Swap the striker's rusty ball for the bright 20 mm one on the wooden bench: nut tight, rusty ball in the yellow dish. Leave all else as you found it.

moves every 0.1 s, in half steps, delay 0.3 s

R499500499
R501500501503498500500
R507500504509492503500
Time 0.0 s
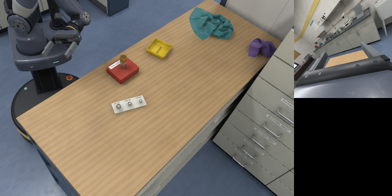C556 R425701430469506405412536531110e401625492

R511500508514486505500
R517502511520482508500
R521502512524478510500
R524502512526476511500
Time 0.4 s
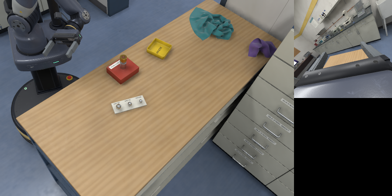C556 R427701430473510404410533529110e399624492

R524502512526476511500
R524500512526476511500
R524502512527476510500
R524502512526476508500
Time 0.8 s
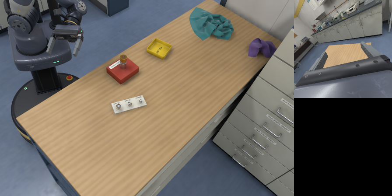C556 R432702433487525404404521518110e388622495

R526502514524474510500
R526500514526474511500
R524500512526476511500
R524502512526476511500
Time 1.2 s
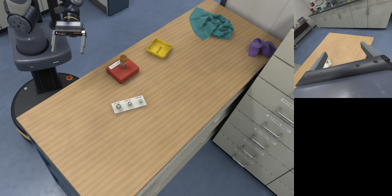C556 R437702436501543410401511504110e376621496

R524502512527476510500
R524502512526476508500
R526502514524476510500
R526502514526476511500
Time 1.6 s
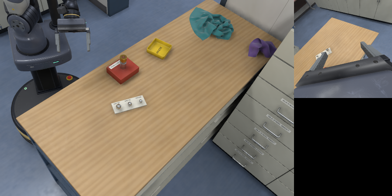C556 R443703439512561422401503487110e368621497

R524502512526476511500
R524502512526476511500
R524502512526476511500
R523502511523476511500
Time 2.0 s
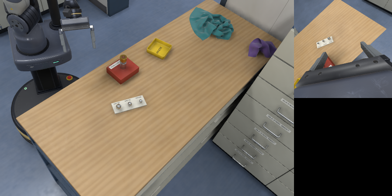C556 R449704442519576438405500470110e365621498

R519502510520480508500
R516500507516486507500
R510500504509492503500
R501500501503496500500
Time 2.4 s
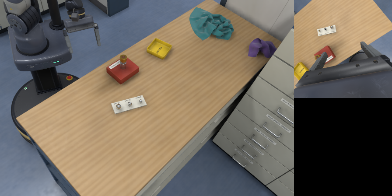C556 R454705445522588457412499453110e368621498

hold
hold
hold
hold
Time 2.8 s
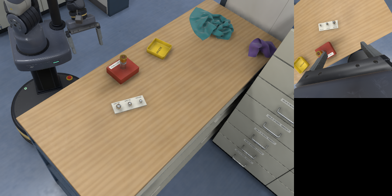C556 R456705446522590464414500448110e371621497

hold
R496500499
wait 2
R500500500501502501500
R506500503503508500500
R514502508506514500500
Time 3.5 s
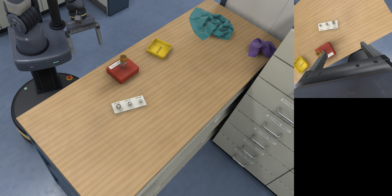C556 R456705446522590463414500449110e371621498

R524506512510522498500
R533510518513532498500
R536510521513536498500
R537510519513534498460
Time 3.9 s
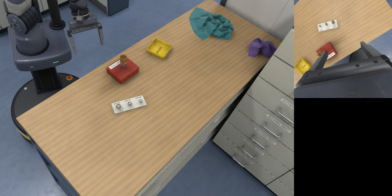C556 R457705447520591464411501454110e373621497

R537510519513534498460
R536510521514536500460
R536512521516536498460
R536512518514536497461
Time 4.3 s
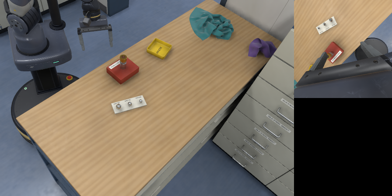C556 R466707451511594469402506481105e384621493

R534512519513536498500
R536512521513536498500
R534514519514534497500
R533514518514534497500
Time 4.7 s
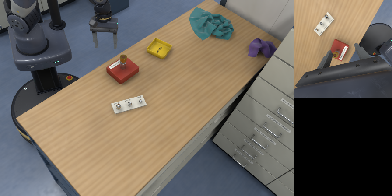C556 R475710456505597477401507511069e395623490

R533516518513534498500
R534518519513536498500
R533520518514536497500
R530522515514534497500
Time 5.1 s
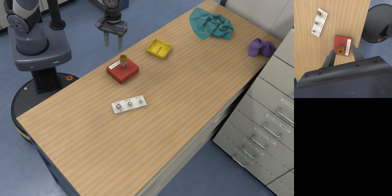C556 R482713460501599485406507534052e405626488

R523524511513530498500
R516524510510526498500
R509520506507518498500
R504516504504510499500
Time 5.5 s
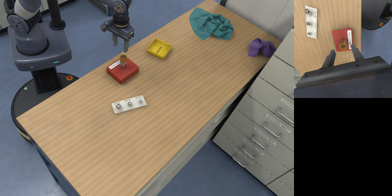C556 R490717464500600494419503559052e413630486

R501510501
hold
hold
hold
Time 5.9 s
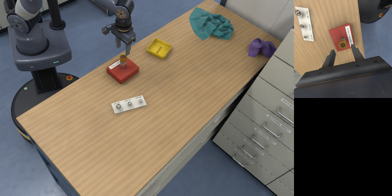C556 R492723465500600500429500570052e417632485

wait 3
R499498501
hold
R497498500
hold
R497502500
R497516500
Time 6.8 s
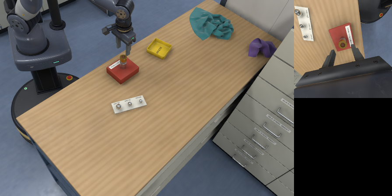C556 R493723465500600500429500570052e417632485

R499534499
R499548499
R499554499
R497542500
R497526500
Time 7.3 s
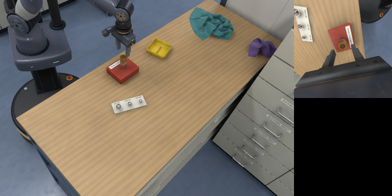C556 R493727465500600500429500570052e419633485

R499512501
hold
hold
R497498500500500500470
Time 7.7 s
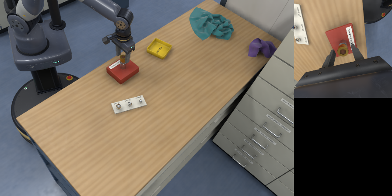C556 R493736465500600500429500570052e422635484

hold
hold
hold
hold
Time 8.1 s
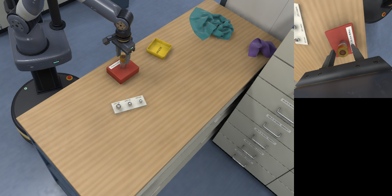C556 R493737465500600500429500570051e422635484

hold
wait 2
R496498501500458500500
R497498500500416500500
R497498503499398499500
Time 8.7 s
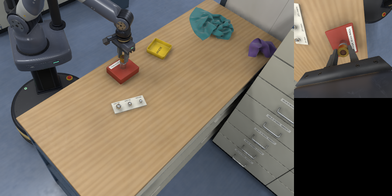C556 R493737465500600500429500570033e423635483

R497498503499398499500
R497498503499396499500
R497498503499398499500
R497498503499400499500
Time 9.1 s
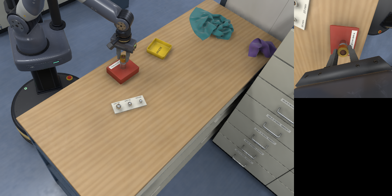C556 R493737465500600500404500528033e423635483

R496498504499398499500
R494498503499398499500
R494498503499406499500
R494498503500440500500
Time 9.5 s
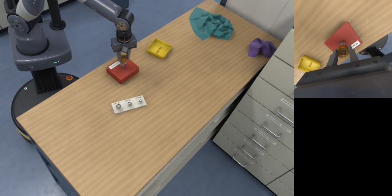C556 R493737465500600500411500453033e423635483

hold
hold
hold
R494498503500500500510
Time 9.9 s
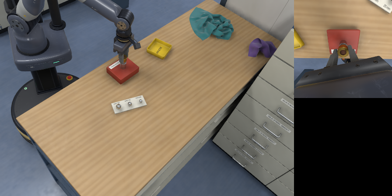C556 R493736465500600500456500410033e423635484

R494498503500500500508
hold
hold
R499500499501524501500
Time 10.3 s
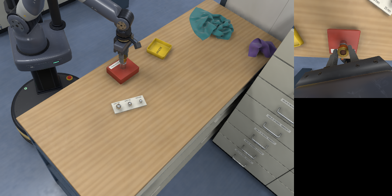C556 R493737465500600500458500409038e423635484

R499500499501568501500
R499498499500598500500
R497498500500608500500
R497498500503610500500
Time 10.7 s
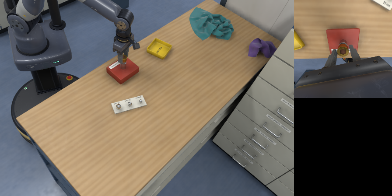C556 R493737465500600500445500417041e423635484

R499500501503610500500
R497500500501612501500
R497498500501608501500
R499498499500610500500
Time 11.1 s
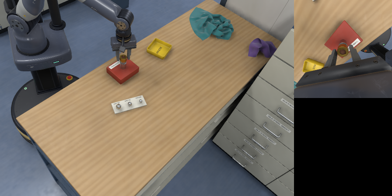C556 R493736465500600500401500484041e423635484

R499498499500610500500
R499500501503608500500
R499500501503610500500
R497500500501610501500
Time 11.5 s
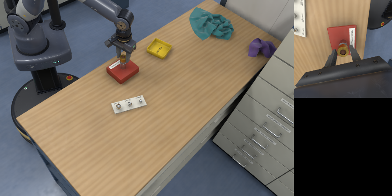C556 R493737465500600500416500554041e423635484

R497498500501610501500
R497498500500608500500
R497498500500610500500
R499500501503610500500
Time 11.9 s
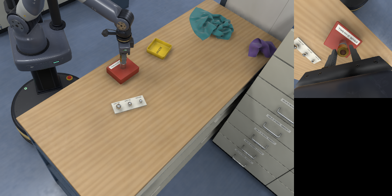C556 R493737465500600500494500600041e423635484

R500500500503610500500
R499500499500610500500
R497498500500610500500
R497498500503608500500
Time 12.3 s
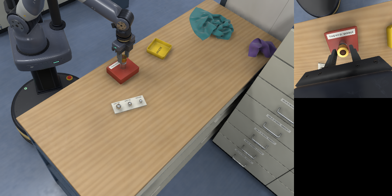C556 R493737466500600500570500571041e423635484

R497498500503610500500
R497500500500610500500
R497500500500610500500
R499500499501608499500
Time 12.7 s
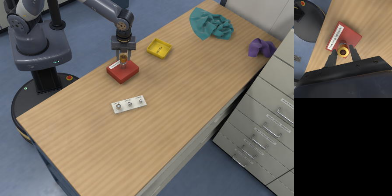C556 R493737465500600500600500507041e423635484

R499498499503610500500
R499498501503612500500
R499500501500608500500
R497500500500584500500
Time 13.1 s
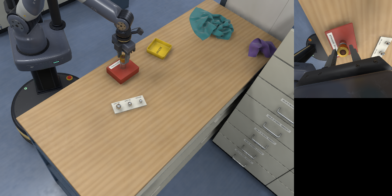C556 R493737465500600500564500423041e423635484

R497498500500540500500
hold
hold
R499500499500498500480
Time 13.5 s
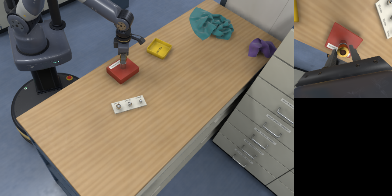C556 R493737465500600500500500400041e423635484

hold
R497498500
hold
hold
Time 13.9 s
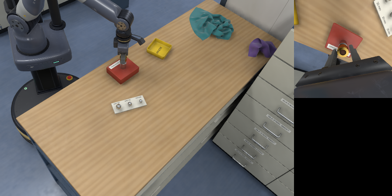C556 R493737465500600500499500400041e423635484

hold
R497498500500476500500
R497498500500432500500
R497498500499400499500
R497498500499392499500
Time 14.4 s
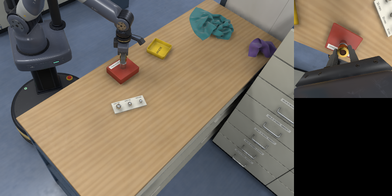C556 R493737465500600500502500400033e423635484

R497498500499392499500
R497498500499392499500
R497498500497390497500
R497498500497390497500
